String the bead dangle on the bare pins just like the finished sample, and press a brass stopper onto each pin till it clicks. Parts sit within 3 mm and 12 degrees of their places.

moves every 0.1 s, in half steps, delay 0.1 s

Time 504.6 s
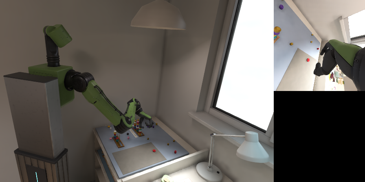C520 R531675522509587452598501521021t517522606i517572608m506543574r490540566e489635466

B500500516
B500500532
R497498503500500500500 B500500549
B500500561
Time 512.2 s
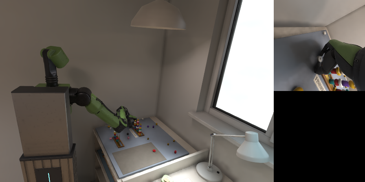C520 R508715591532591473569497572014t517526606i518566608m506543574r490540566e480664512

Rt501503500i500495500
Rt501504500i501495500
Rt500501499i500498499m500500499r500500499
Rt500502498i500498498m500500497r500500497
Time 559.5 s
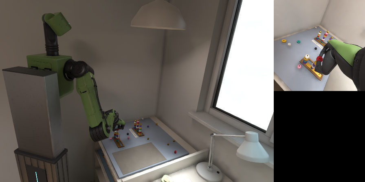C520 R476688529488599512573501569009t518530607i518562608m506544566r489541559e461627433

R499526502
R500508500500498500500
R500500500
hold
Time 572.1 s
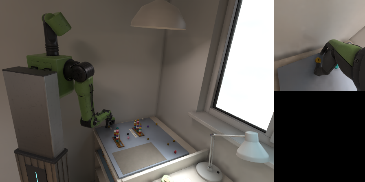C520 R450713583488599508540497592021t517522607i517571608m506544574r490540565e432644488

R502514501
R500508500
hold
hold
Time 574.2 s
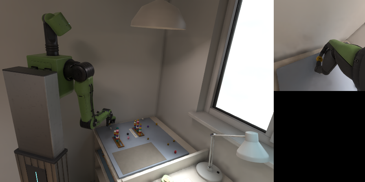C520 R452706580489599511543495590009t517529607i518562608m506544568r490541560e432644482

R540440418511514499500
R542444415513514498500
R545448412511512496500
R545450412508508497500
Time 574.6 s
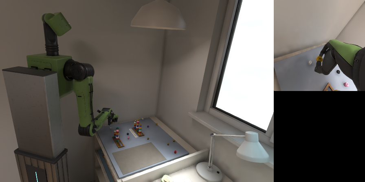C520 R460693564492598521552487584009t517529607i518562608m506544566r490542559e437643461

R545452409505504497500
R545456409504500495500
R545462409498496496500
R544466413494494498500
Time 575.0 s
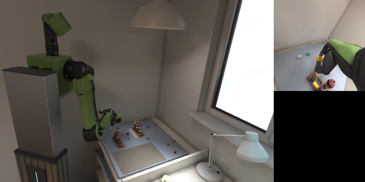C520 R470683545495597526554481582009t517529607i518562608m506544566r490542559e452634439

R543474418489492498500
R540484424484492500500
R537502424480500504500
R535520427481510507500
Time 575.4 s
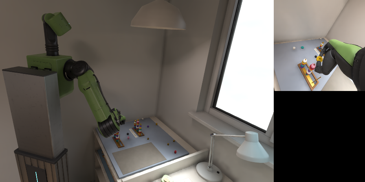C520 R478677528495598518550487586009t517529607i518562608m506544566r490542559e477612427

R523528449486514507500
R511526475495512506500
R502518491500510503500
R501512498502506501500
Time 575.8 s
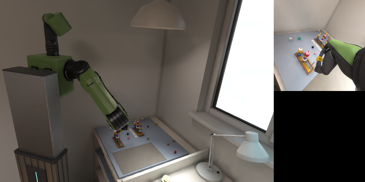C520 R483682517491599510556497583009t517529607i518562608m506544566r490542559e484603425

hold
R500502500500500500500
hold
hold
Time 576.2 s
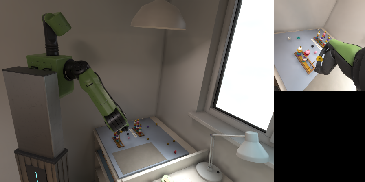C520 R484684516490599510558497581009t517529607i518562608m506544566r490542559e483604425

hold
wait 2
R495504503500506500500
R489510506499512502500
R488518508499512502500
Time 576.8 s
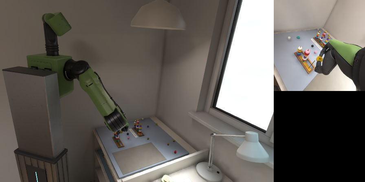C520 R483684517490599510560498580009t517529607i518562608m506544566r490542559e481606425

R492522506500508500500
R496522502500504500500
R499522502
R500532500
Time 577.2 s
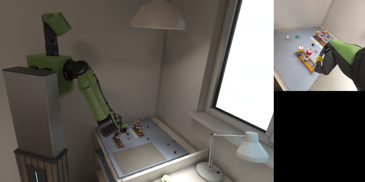C520 R481688518490599510565499576009t517529607i518562608m506544566r490542559e473613425

R500542500
R500548500
R500550500500502500500
R499548502
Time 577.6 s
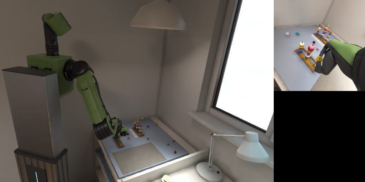C520 R481696518490599511565498576009t517529607i518562608m506544566r490542559e467619426

R499540502
R500524500
hold
hold
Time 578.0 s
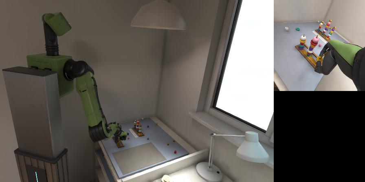C520 R481704518490599510565499576009t517529607i518562608m506544566r490542559e461624428

hold
hold
R500498500t499501499i500497499
R500496500t500501500i500499500
R500496500t500499500i500501500
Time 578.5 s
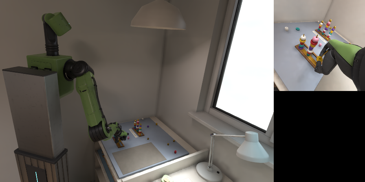C520 R481704518490599510565499576009t517529607i518562608m506544566r490542559e461624428

R500492500t500498500i500502500
R500474500t500496499i500503499
R500452500t500495500i500504499
R500432500i499505500m500500504r500499503
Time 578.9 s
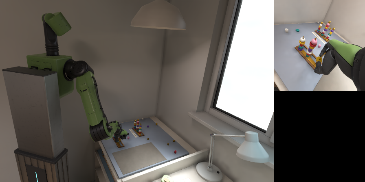C520 R482700518490599510565499576014t517526606i518565608m506544566r490542559e463622428

R503422503501498498500t500499500i499504500m500500506r500499505
R523434520501496493500m500500506r500499505
R547454538501498487500m500500504r500500504
R569474555502504483500
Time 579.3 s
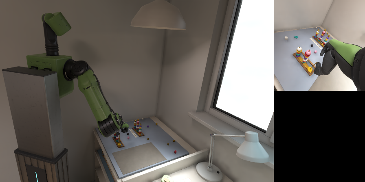C520 R485687520493599511564496577018t517524607i517570608m506543572r490540564e475613426

R581488565502510483500
R586494572503514484500m500500501
R586492575505516486500
R585490579505516488500
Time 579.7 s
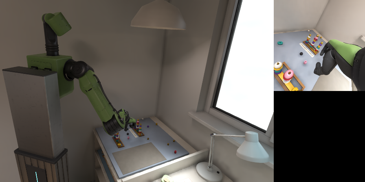C520 R502684533505599512569488572018t517524606i517570608m506543574r490541566e479618436

R584486581504518490500
R581482584504518493500
R577478585502518494500
R573474587503518497500
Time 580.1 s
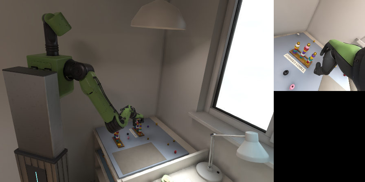C520 R518682550513598514576481562018t517524606i517570608m506543574r490541566e478626453

R567470590502520501500
R560464592502518504500
R552458596500516506500
R542454595501514508500
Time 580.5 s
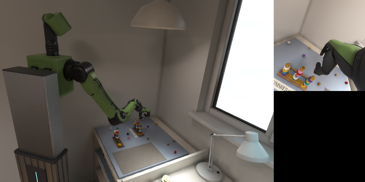C520 R531676569513598513584482551018t517524606i517570608m506543574r490541566e479629477

R532448597501512511500
R524444598501508511500
R517440597501506514500
R505440595501502514500
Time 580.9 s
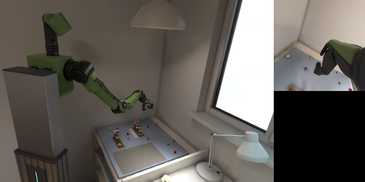C520 R537665590505599512589490545018t517524606i517570608m506543574r490541566e479623503

R497442585501500514500
R495462564502498510500
R494482540503498505500
R496498517
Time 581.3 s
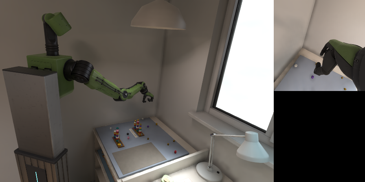C520 R537656606497599513589497545018t517524606i517570608m506543574r490541566e479609523

hold
R500500500500500500500
hold
hold
B500500499
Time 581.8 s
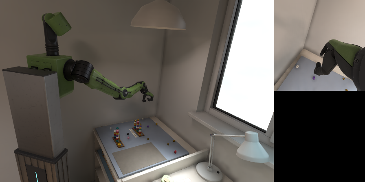C520 R536656607496599514589498545018t517524606i517570608m506543574r490541566e478607526

B500500493
B500500480
R501500498 B500500465
R504500495 B500500451
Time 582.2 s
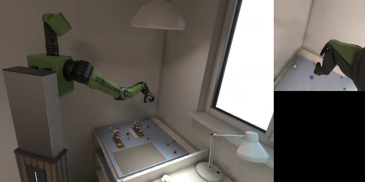C520 R541656602496599514591497542018t517524606i517570608m506543574r490541566e479607524

B500500440
R502500497 B500500431
B500500426
B500500423
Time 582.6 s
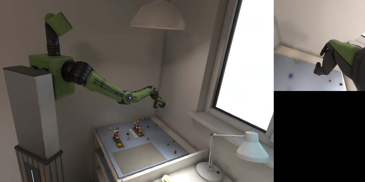C520 R563656571499599514597497525018t517524606i517570608m506543574r490541566e487607507

B500500423
B500500426
B500500433
B500500441
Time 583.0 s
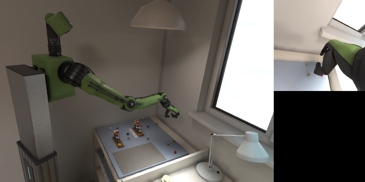C520 R581656530502599514600497504018t517524606i517570608m506543574r490541566e493607483

B500500452
B500500465
R498500502 B500500480
R499500504
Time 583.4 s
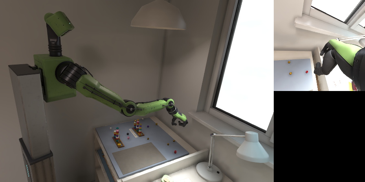C520 R587656504504599514600497491018t517524606i517570608m506543574r490541566e494607467

R499500506
hold
hold
hold
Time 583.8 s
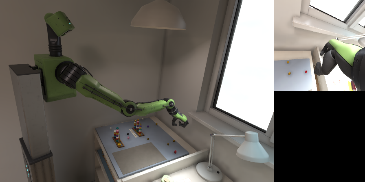C520 R587656504504599514600497490018t517524606i517570608m506543574r490541566e494607466

hold
R492504485500508502500
R483510465501516504500
R473518441503526507500
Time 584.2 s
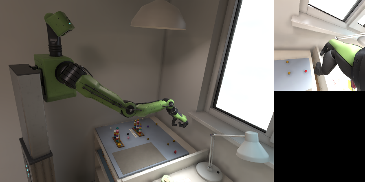C520 R586656502503599514599499487018t517524606i517570608m506543574r490541566e494608466

R467522426503532505500
R462526419503534505500
R463524422502534502500
R471518439502528502500
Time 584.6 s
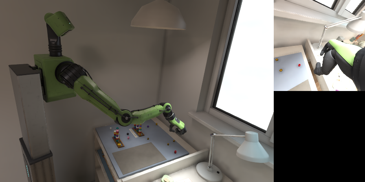C520 R579661487504599515594502465018t517524606i517570608m506543574r490541566e489616454

R480512459502520500500
R489506478500510500500
hold
hold
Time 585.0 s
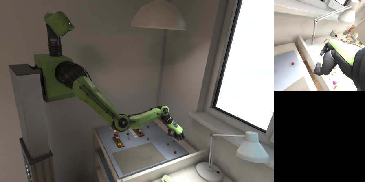C520 R576663480505599516589503454018t517524606i517570608m506543574r490541566e486620446

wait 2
B500500501
B500500511
B500500529
R499500504 B500500545
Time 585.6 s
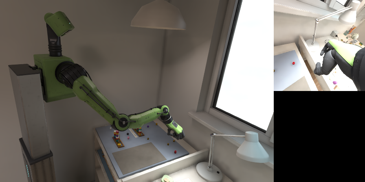C520 R576663483505599516590503456018t517524606i517570608m506543574r490541566e486620447

R499500506 B500500548
B500500538
B500500520
hold
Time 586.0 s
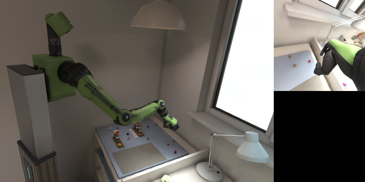C520 R572663507503599516594503467018t517524606i517570608m506543574r490541566e488620460

R502500494
hold
hold
hold
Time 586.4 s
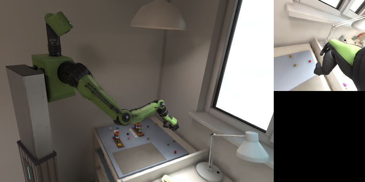C520 R572663506503599516594503467018t517524606i517570608m506543574r490541566e488620461

hold
hold
R520490504503500497500
R540480512506500493500
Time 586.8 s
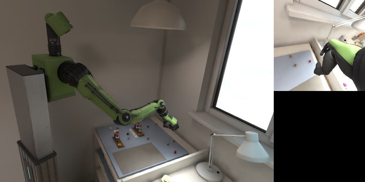C520 R573663506503599516594503467018t517524606i517570608m506543574r490541566e488620461

R559480518510498488500
R563490519512498487500
R548508512511498491500
R524520505506498495500
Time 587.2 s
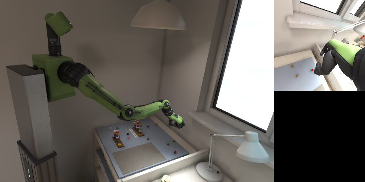C520 R585660510510597524595498468018t517524606i517570608m506543574r490541566e492614466

R506518500503498497500
hold
hold
hold
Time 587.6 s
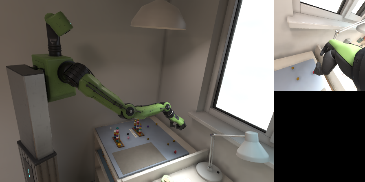C520 R587663511511596526595497469018t517524606i517570608m506543574r490541566e493613468

R501500496495498503500
R502500492491494503500
R503500489486490504500
R503500484484488504500
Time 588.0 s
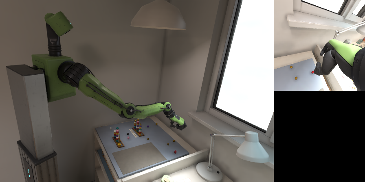C520 R587663509509597522596497472018t517524606i517570608m506543574r490541566e494612468

R502498486486488504500
R501498490489492503500
hold
hold
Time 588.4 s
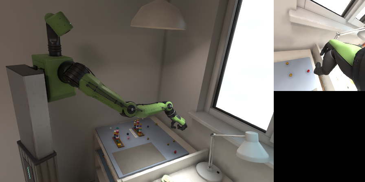C520 R587663507505599513598498479018t517524606i517570608m506543574r490541566e495610469

R500500500
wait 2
R500506500e500506500
R499516502e500518500
R499530502e500530500
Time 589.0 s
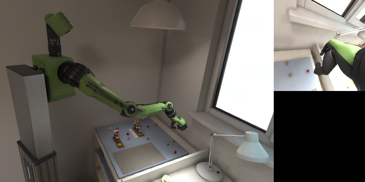C520 R587664506505599513598498479018t517524606i517570608m506543574r490541566e495610469

R499540502e500540500
R500550500e500544500
R500558500e499546502
R499556502e499546502
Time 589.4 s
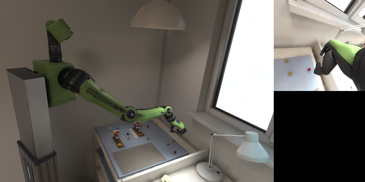C520 R587674506505599513598498479018t517524606i517570608m506543574r490541566e495618469

R499548502e500546500
R500546500e500546500
R500546500e500546500
R500548500e500546500
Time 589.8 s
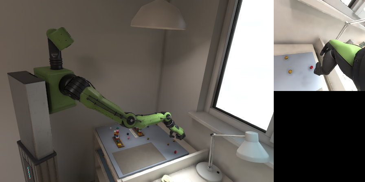C520 R587684506505599514598498479018t517524606i517570608m506543574r490541566e495628469

R499546502e500546500
R499548502e500546500
R499548502e500546500
R500546500e500546500
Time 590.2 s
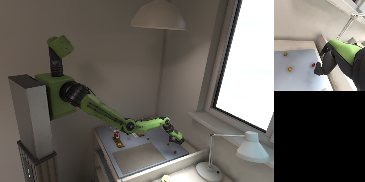C520 R587694506505599514598498479018t517524606i517570608m506543574r490541566e495638469

R500544500e500546500
R500546500e500546500
R500546500e500546500
R500536500e499548498
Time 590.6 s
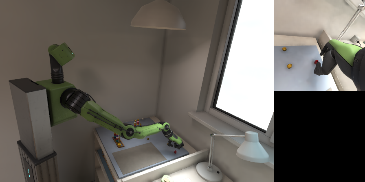C520 R587704506505599514598498479018t517524606i517570608m506543574r490541566e495648469

R500522500e499536498
R500510500
hold
hold
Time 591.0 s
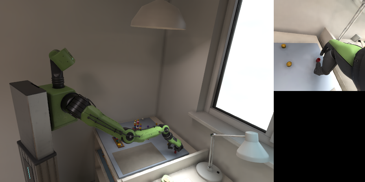C520 R587708506505599513598498479018t517524606i517570608m506543574r490541566e495655469

R498502501
hold
hold
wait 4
R505506497500498500500
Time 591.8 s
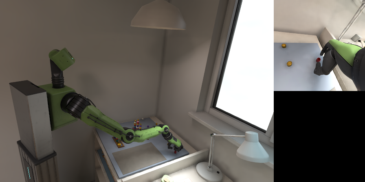C520 R587708507505599513598498479018t517524606i517570608m506543574r490541566e495655469

R509512497
R511520497500496500500
R509524497500496500500
R505524497500496500500
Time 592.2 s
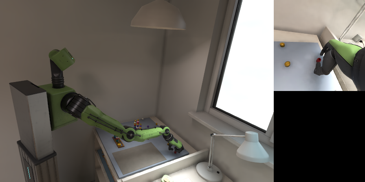C520 R589711506505599513598498481018t517524606i517570608m506543574r490541566e496653470

R501520498500496500500
R500514500
R500508500
hold
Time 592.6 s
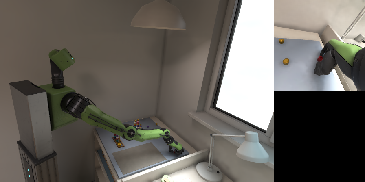C520 R589715506505599513599498483018t517524606i517570608m506543574r490541566e497652472

hold
hold
Rt500504500i500496500
Rt500505500i500495500
Ri500495500
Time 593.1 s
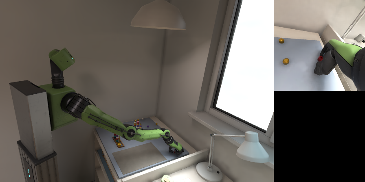C520 R589715506505599513599498483015t517526607i517568608m506543574r490541566e497651472

Ri500495500
Rt500502500i501495500
Rt500502500i501495500
Rt501503500i501495500
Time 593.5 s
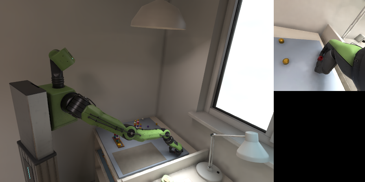C520 R589715506505599513599498483008t517530607i518562608m506543574r490541566e497651472

Rt500503500i500495500
Rt500503500i500495500
Rt500500499i500498499
R500498500t501502498i501497497m500500497r500500498
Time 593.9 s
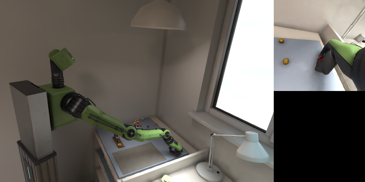C520 R589715506505599513599498483004t517531607i518558609m506543574r490541566e497651472

R500484500500502500500r500500497
R496470501498504499500t500504498i501496498m500500497
R480464504495502503500t499503499m500500497r500500497
R459468511489496507500
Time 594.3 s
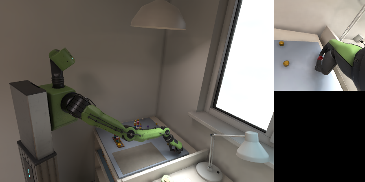C520 R589711506505599513598498481003t518533606i519558608m506543571r490541563e497653471

R443472516485490508500m500500497r500501497
R434478518485486508500
R428478518486484506500
R425476519486482504500
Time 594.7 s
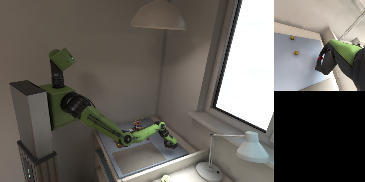C520 R577706508499600503599501489003t517533606i519558608m507544568r490542559e492659467

R421476520489478503500t500502499m500501499
R416476523489476501500
R409474525491474502500
R405472526492472500500
